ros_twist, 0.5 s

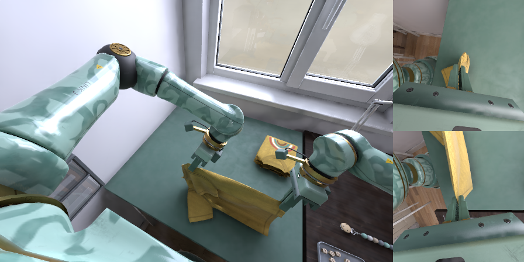R 374 -133 159, -34 14 -93, 94 -1 -35, 4. L 371 157 161, -34 36 -87, 93 1 -36, 4. Base. Camera 140 34 619, 61 29 -73, 43 -90 0

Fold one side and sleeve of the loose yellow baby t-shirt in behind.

right_twist: {linear: {x: 0.001, y: 0.000, z: -0.003}, angular: {x: 0.00, y: 0.00, z: 0.00}}
right_gripper: {position: 0.000}
left_twist: {linear: {x: 0.001, y: 0.000, z: -0.002}, angular: {x: 0.00, y: 0.00, z: 0.00}}
left_gripper: {position: 0.000}
cmd_vel: {linear: {x: 0.000, y: 0.000}, angular: {z: 0.000}}
